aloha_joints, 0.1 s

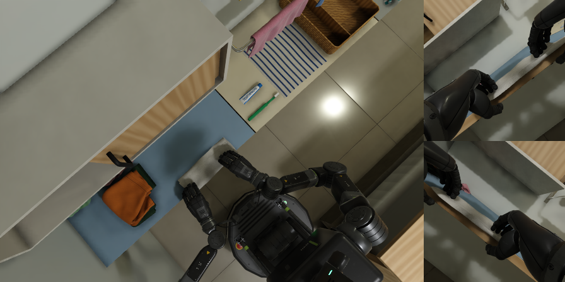R joints 25 26 -49 123 -25 -57 53, 500 -44 1, 62 15 -77, 75 19 63, 36, tips 15 22 124, 21 72 126, 4 72 125, -13 72 122, -28 74 109. L joints 60 52 -89 127 -26 -65 93, 500 124 0, 62 -13 -77, -75 16 -64, 36, tips 15 -22 124, 21 -72 125, 4 -72 126, -13 -72 122, -28 -74 109. Torso joints 186. Base. Camera 501 34 1179, 9 -8 -99, -67 -74 0
[1.050, 0.907, -1.551, 2.222, -0.457, -1.127, 1.621, 0.37, 0.015, -0.022, 0.124, 0.021, -0.072, 0.125, 0.004, -0.072, 0.126, -0.013, -0.072, 0.122, -0.028, -0.074, 0.109, 0.443, 0.452, -0.859, 2.153, -0.442, -1.002, 0.930, 0.37, 0.015, 0.022, 0.124, 0.021, 0.072, 0.126, 0.004, 0.072, 0.125, -0.013, 0.072, 0.122, -0.028, 0.074, 0.109, 0.186, 0.000, 0.000, 0.000]

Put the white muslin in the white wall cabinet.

[1.070, 0.905, -1.546, 2.225, -0.407, -1.128, 1.599, 0.29, 0.015, -0.026, 0.124, 0.021, -0.069, 0.125, 0.004, -0.069, 0.125, -0.013, -0.067, 0.122, -0.028, -0.069, 0.109, 0.460, 0.448, -0.859, 2.154, -0.410, -1.025, 0.913, 0.30, 0.015, 0.025, 0.124, 0.021, 0.068, 0.125, 0.004, 0.069, 0.125, -0.013, 0.068, 0.122, -0.028, 0.069, 0.109, 0.186, 0.000, 0.000, 0.000]
